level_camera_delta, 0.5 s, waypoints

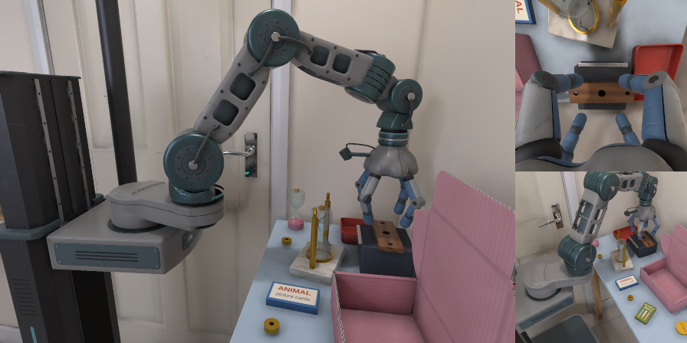R 294 270 645, 1 100 0, 86 -1 51, 84, tips 0 -52 157, 51 0 157, 0 51 157, -51 0 157. Base. Camera 406, 0 26 97, 100 0 0

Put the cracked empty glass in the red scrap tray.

R407429499500516500504t500499500i502500500m500502500r497500500 B500500500
